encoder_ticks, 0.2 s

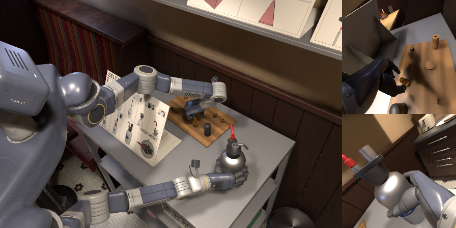R joints -85 43 85 56 -29 8 62, 551 203 973, 50 81 -30, 85 -53 1, 90, tips 16 -10 123, 22 95 125, 5 95 126, -12 95 122, -27 90 109. L joints 53 70 -98 49 61 -106 168, 424 515 943, 4 17 -98, 97 -25 -1, 22, tips 15 -21 125, 15 -73 125, 6 -43 74, -10 -41 66, -22 -39 60. Torso joints 715. Base. Camera 401 -404 1902, -7 70 -71, 99 -2 -11
1080,2539,3020,2689,1718,2140,2748,90,16,-10,123,22,95,125,5,95,126,-12,95,122,-27,90,109,2652,2848,938,2600,2747,847,3957,22,15,-21,125,15,-73,125,6,-43,74,-10,-41,66,-22,-39,60,715,0,0,2048

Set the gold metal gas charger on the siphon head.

1084,2535,3018,2678,1719,2139,2751,75,12,34,125,21,70,125,5,74,124,-12,87,123,-26,88,110,2637,2839,921,2573,2756,871,3955,16,15,-25,124,15,-69,125,6,-43,74,-10,-41,65,-21,-39,59,715,0,0,2048
